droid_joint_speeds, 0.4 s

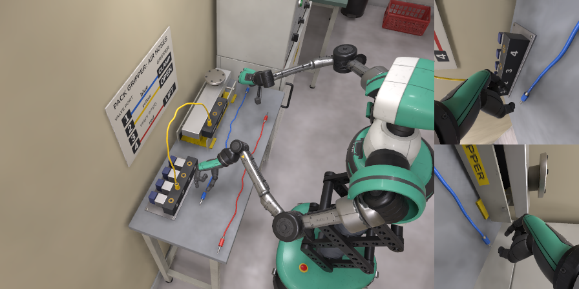R joints 74 58 -84 90 24 -68 34, 601 -416 77, 4 -65 -76, 100 3 2, 17, tips 15 24 124, 15 70 126, 7 43 74, -10 40 66, -21 39 60. L joints 51 19 -52 83 -8 -93 23, 600 194 62, 1 67 -74, -100 1 0, 17, tips 15 -25 124, 15 -70 125, 6 -43 74, -10 -40 66, -22 -39 59. Torso joints 291. Base. Camera 324 770 1188, 21 -56 -80, -94 -34 -1

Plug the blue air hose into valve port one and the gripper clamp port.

[-0.07, -0.05, -0.03, -0.11, -0.07, 0.07, 0.00, 0.82, 0.000, 0.000, 0.000, 0.000, 0.000, 0.000, 0.000, 0.000, 0.000, 0.000, 0.000, 0.000, 0.000, 0.000, 0.000, -0.02, -0.02, -0.02, -0.05, -0.02, 0.03, 0.01, 0.82, 0.000, 0.000, 0.000, 0.000, 0.000, 0.000, 0.000, 0.000, 0.000, 0.000, 0.000, 0.000, 0.000, 0.000, 0.000, 0.000, 0.000, 0.000, 0.000]
